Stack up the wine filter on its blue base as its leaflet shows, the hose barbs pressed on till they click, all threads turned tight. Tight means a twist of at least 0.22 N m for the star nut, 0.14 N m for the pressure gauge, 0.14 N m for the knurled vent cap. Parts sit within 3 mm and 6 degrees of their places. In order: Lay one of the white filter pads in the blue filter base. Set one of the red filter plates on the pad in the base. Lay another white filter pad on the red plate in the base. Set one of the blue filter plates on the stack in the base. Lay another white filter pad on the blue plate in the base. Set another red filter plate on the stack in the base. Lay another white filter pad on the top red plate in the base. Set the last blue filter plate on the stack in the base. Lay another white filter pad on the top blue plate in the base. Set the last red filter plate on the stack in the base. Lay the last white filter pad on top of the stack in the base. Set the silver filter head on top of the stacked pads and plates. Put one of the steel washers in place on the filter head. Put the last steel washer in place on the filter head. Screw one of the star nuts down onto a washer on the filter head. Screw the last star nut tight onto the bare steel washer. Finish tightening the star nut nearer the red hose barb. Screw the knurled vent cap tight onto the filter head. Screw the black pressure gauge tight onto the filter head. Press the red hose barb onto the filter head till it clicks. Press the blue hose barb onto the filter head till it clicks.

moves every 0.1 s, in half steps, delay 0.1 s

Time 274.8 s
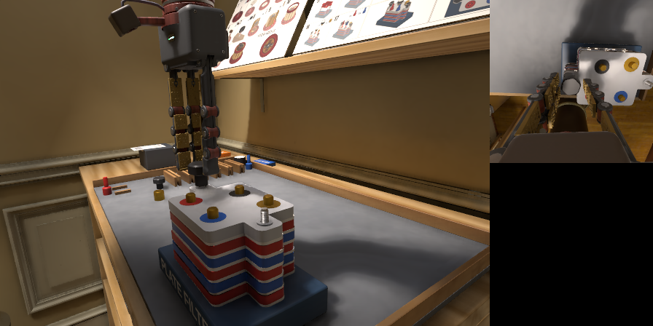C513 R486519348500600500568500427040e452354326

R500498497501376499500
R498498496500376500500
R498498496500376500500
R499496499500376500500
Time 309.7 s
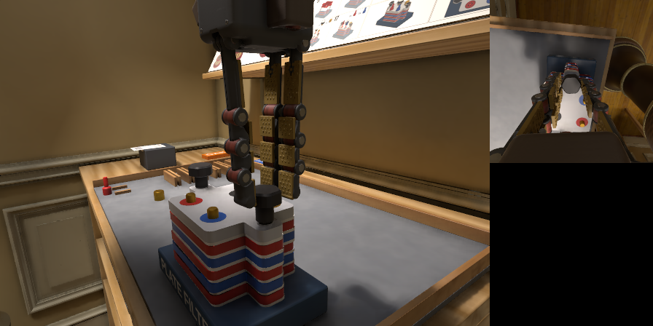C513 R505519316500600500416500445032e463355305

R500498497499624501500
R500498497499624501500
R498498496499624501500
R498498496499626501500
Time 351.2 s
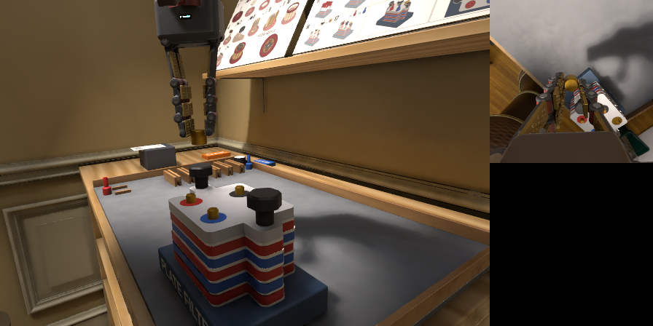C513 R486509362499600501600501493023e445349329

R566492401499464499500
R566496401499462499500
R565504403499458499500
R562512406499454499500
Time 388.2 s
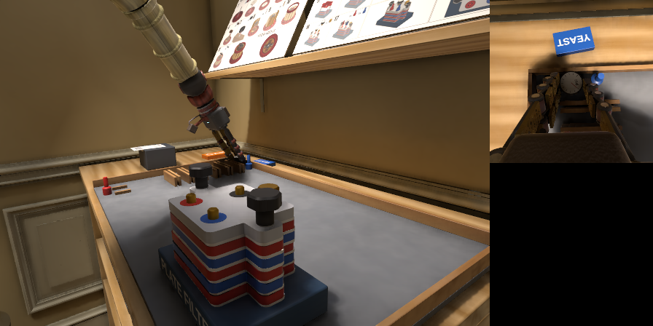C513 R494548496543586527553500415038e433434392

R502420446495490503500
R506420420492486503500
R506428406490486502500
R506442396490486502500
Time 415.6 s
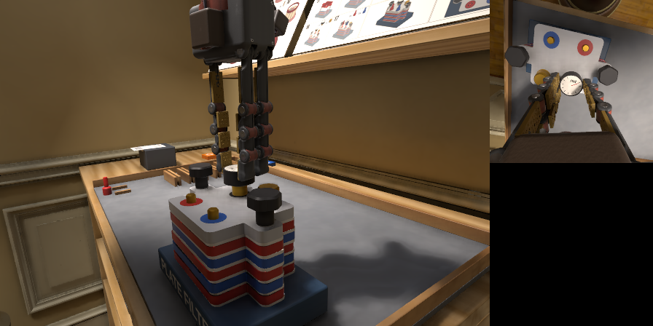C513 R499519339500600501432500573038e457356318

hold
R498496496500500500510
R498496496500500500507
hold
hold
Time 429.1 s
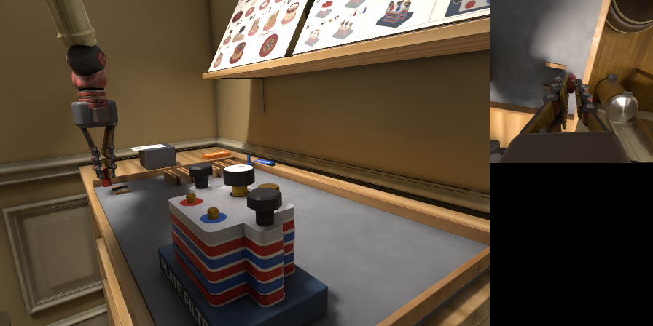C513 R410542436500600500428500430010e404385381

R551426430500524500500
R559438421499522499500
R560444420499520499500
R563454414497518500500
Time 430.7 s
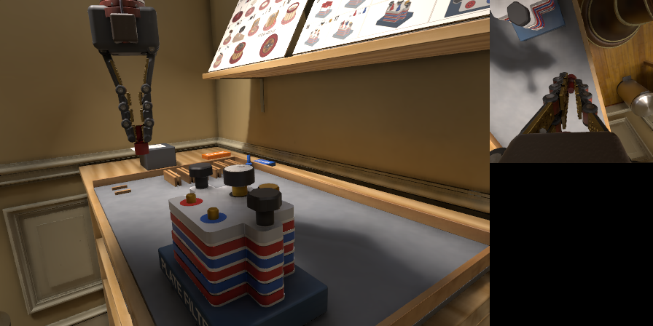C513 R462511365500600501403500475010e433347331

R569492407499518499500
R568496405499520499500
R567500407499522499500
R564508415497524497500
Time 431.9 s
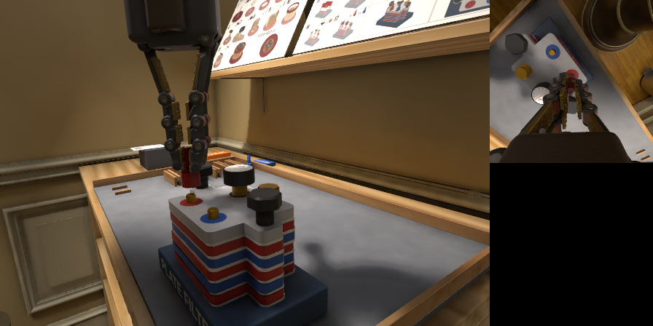C513 R485515334501600500400501505010e448350316

R498502496
R497508497
R497510497
R499508499
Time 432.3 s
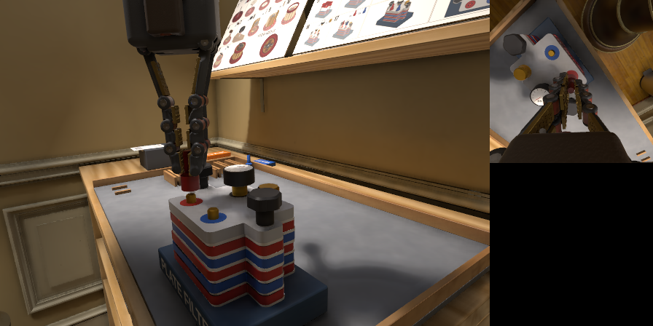C513 R485517334501600500400501505010e449351317

R498506496
R498506496
R498506496
R499508499
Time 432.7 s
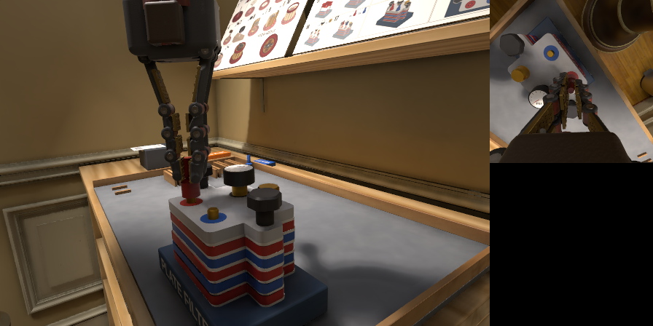C513 R485519334501600500400501505010e450352317

R499508499
R500508497
R500504497
R500498497
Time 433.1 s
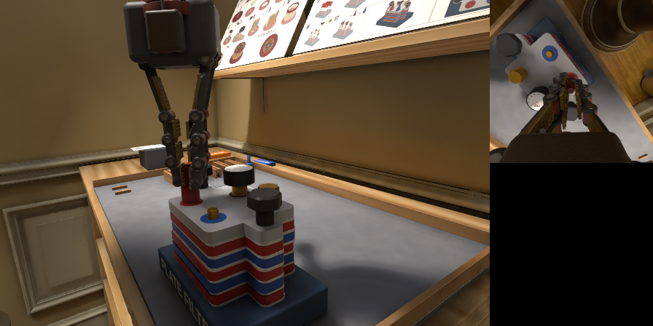C513 R484520334501600500400501505009e452353318

hold
hold
hold
hold
hold
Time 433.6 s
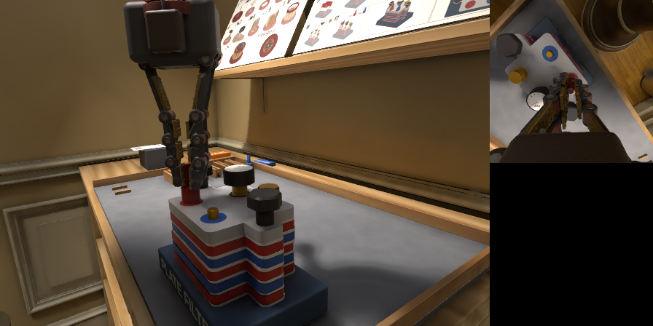C513 R484520334501600500400501505009e452353318

R500504497
R500510497
R500518497
R500522497
R500522497
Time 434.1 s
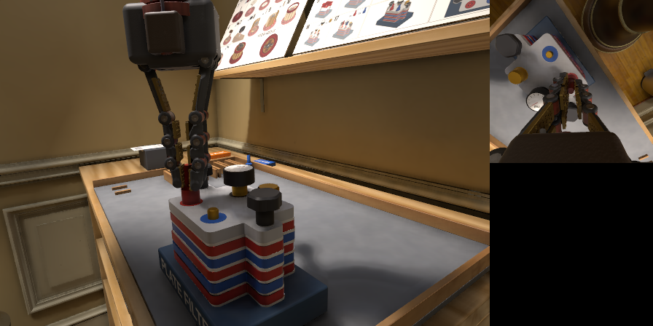C513 R484521334501600500400501505009e452354318

hold
hold
R499510499
R499502499
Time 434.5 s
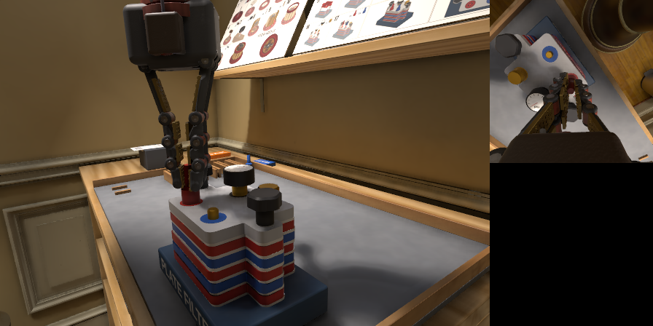C513 R484521334501600500400501505009e453354318

R499496499
R499492499
hold
hold
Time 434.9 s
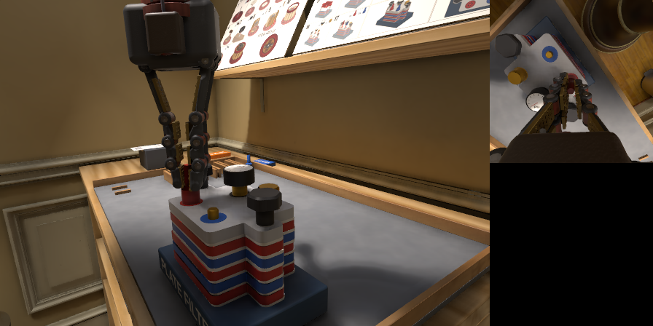C513 R484521334501600500400501505009e452354318

hold
R497496497
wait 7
R499498499500500500517
hold
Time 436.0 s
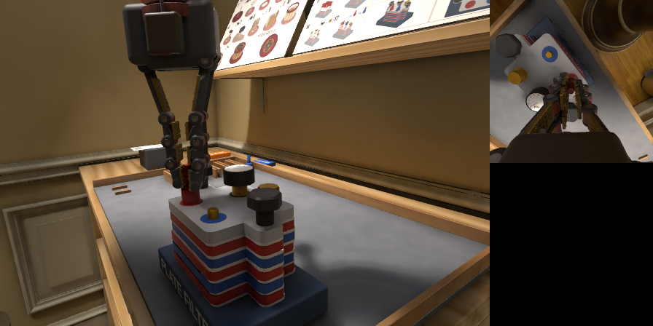C513 R484521334501600500400501505009e452354318

hold
hold
hold
hold
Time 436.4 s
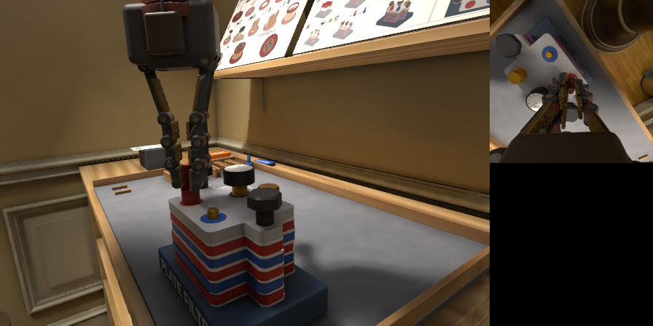C513 R484521334501600500400501505018e452354318

R500496497
hold
hold
hold
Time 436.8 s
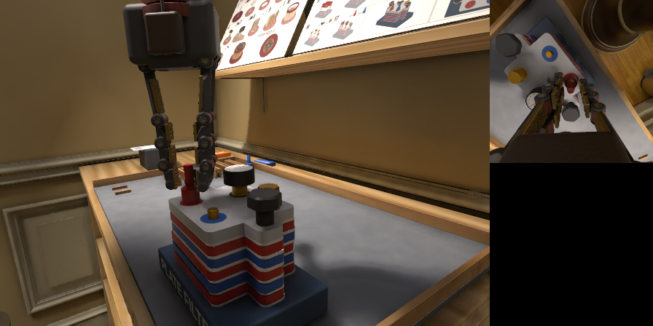C513 R484521334501600500400501505026e452354318

R500480497
R501460499501500501508
R501446499
R497452503500498500500
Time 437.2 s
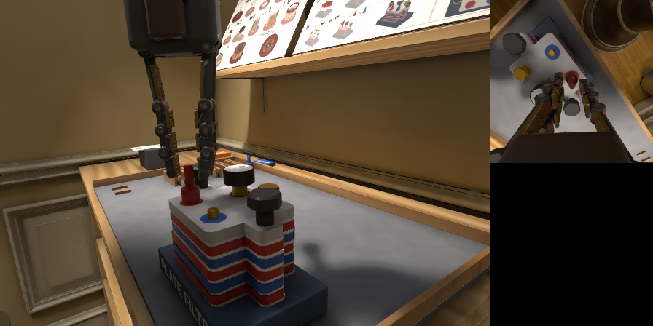C513 R485515334500600501400500505027e448349315

R501470538501484496500
R506490578504468493500
R508502606504456490500
R508504614505452488500
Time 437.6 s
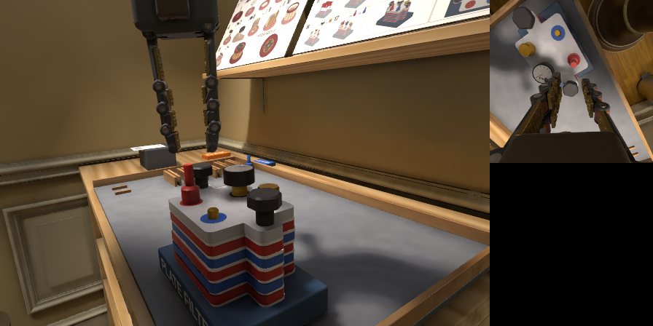C513 R486511344504600502401504491034e445347318

R507506616505452486500
R507506613505452486500
R507506613505452486500
R507506613503452484500
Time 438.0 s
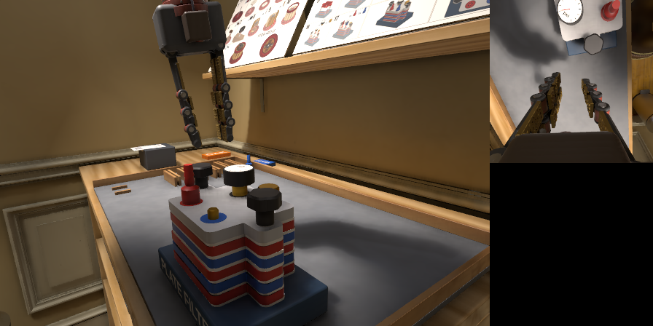C513 R488513369512599506410514458034e443351330

R507510613503452484500
R507512613502452483500
R508514614500452482500
R508514614500452482500
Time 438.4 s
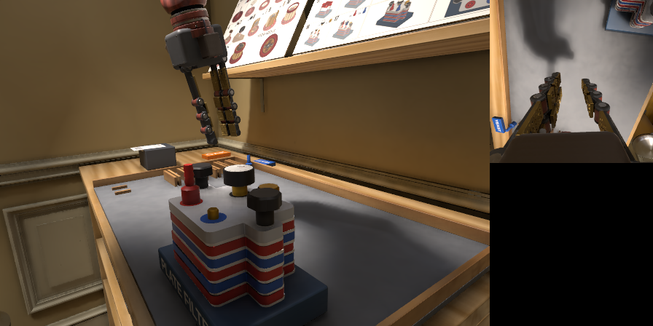C513 R490515392521597511431523431034e441358341

R507516613497454482500
R507520610497454482500
R508522611497454479500
R509522610497454479500
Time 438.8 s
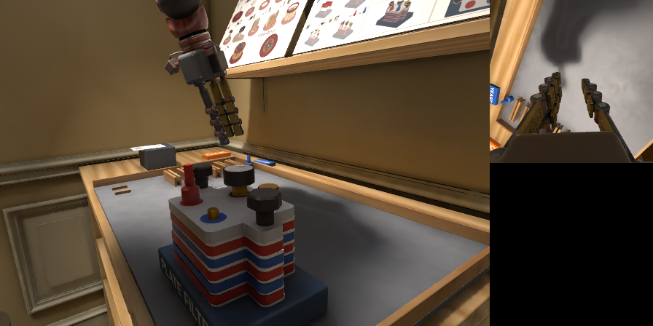C513 R492520416528595516461527412034e439367352

R508524611494456479500
R507526610494456479500
R508530609493456478500
R508528609493456478500
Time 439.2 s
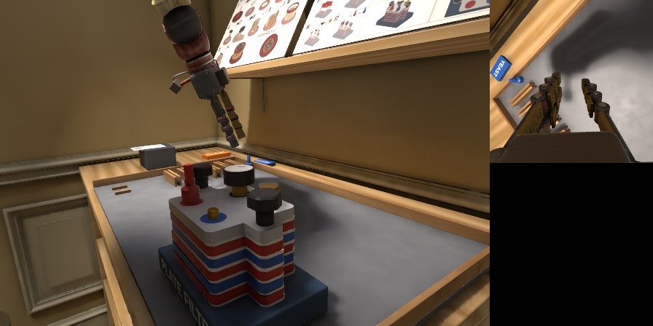C513 R495526439535591521493525403034e437380363

R508530609491458476500
R508530609491460476500
R508532603491462476500e494590561
R509530596491462476500e495586560
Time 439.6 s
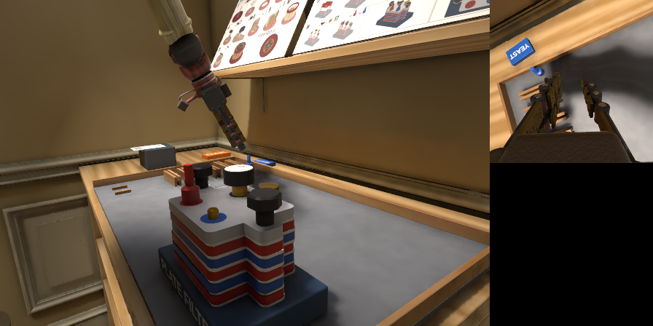C513 R497532462543587525524516404034e436395375

R507528589490466478500
R508524582492468479500
R504520565493474483500
R503514542496482489500
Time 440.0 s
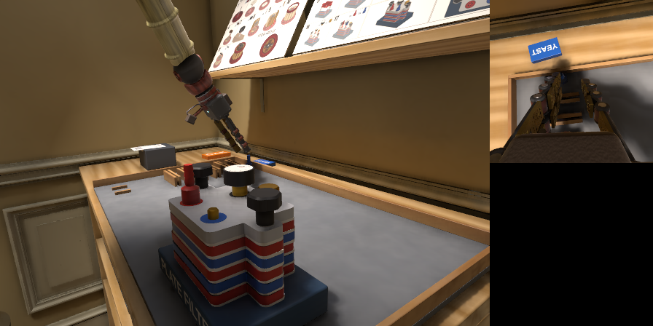C513 R499539481548583529547503412034e435410385

R501504520500492494500
R502498504
R501496496501498499500
R500496494
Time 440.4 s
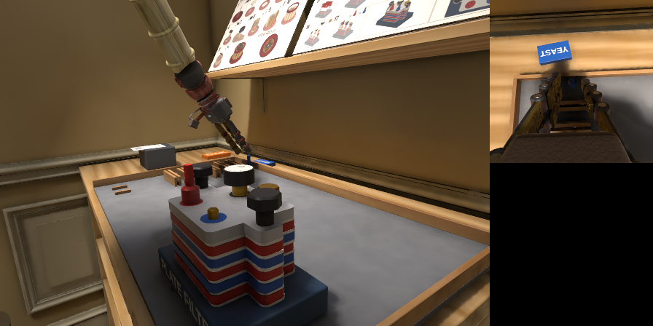C513 R499540485550581531552500415034e435416388

hold
R499498499
R501510499
R503522497
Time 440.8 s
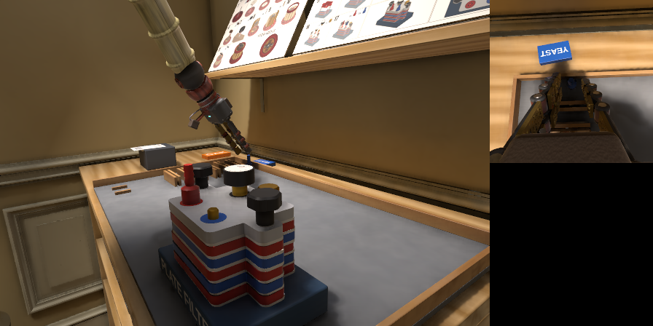C513 R499541486550581531553500415034e435417388

R505528497
R507524501
R504522501
R503518500
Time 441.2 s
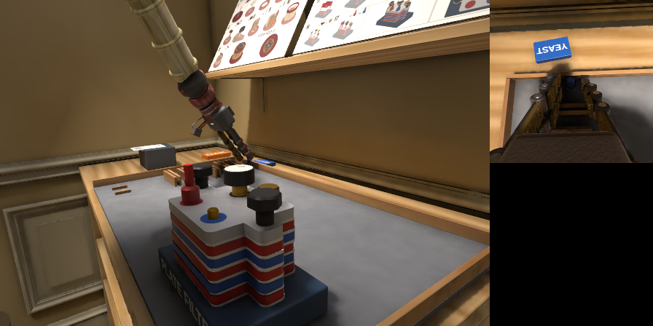C513 R501547486550581531553500415034e435423388

hold
R500498497
hold
R500496494500500500472
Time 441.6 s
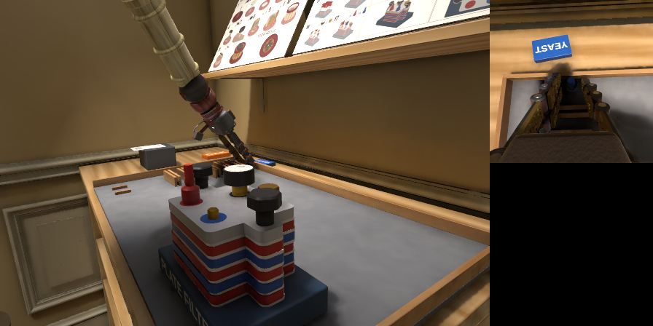C513 R501549487550581531553500415034e436426389

hold
hold
hold
hold
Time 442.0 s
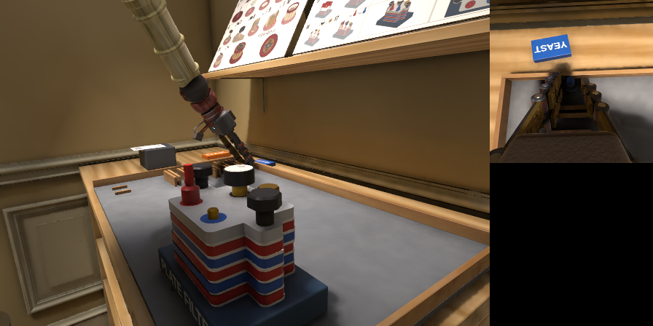C513 R502549486550581531553500415027e436426389

hold
hold
hold
hold
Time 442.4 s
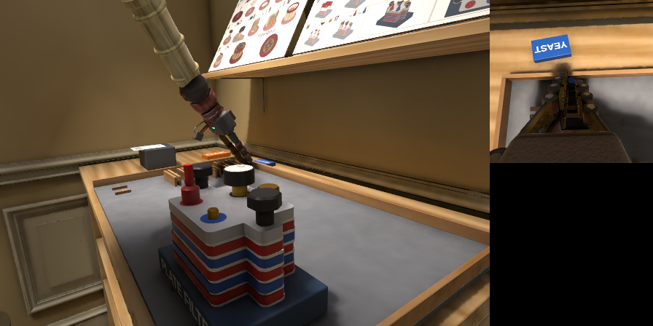C513 R502549486550581531553500415011e436426389

hold
hold
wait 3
R497492495
hold
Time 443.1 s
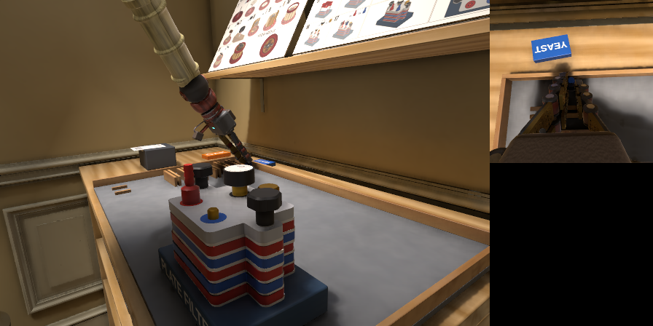C513 R502549486550581531553500415010e436426389

hold
hold
hold
R498480496
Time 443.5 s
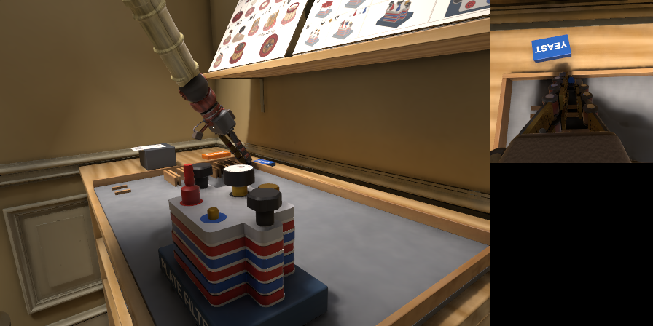C513 R501549486550581531553500415010e436426388

R499464492501504501500
R497448479501518508500
R497442458500532516500
R496436438500542521500
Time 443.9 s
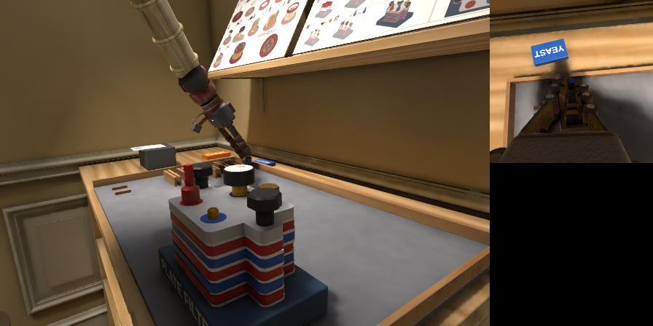C513 R501543484549583528546503411010e436420388

R497436419499546523500
R494438404498546520500
R495444391497544519500
R496450384497542516500
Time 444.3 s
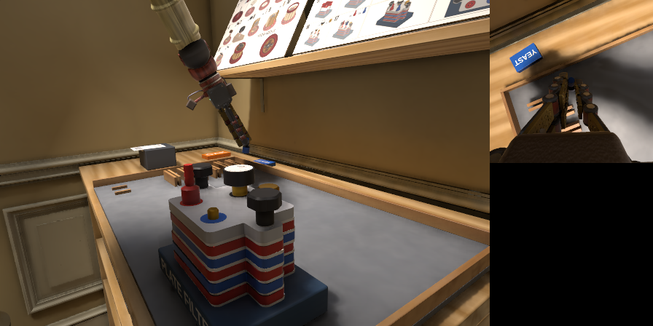C513 R500531468543589514516508402010e437403384

R494454383497538513500
R494458383495536512500
R496460381495534509500
R494462380493534507500
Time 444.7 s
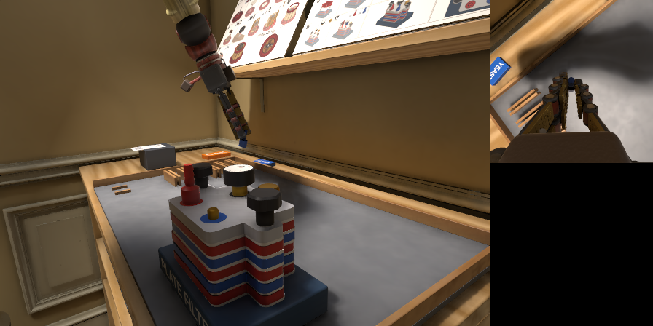C513 R499522445537593503490507401010e438386375

R494464377493534507500
R495466378495532506500
R495470378495532506500
R495470378493532505500
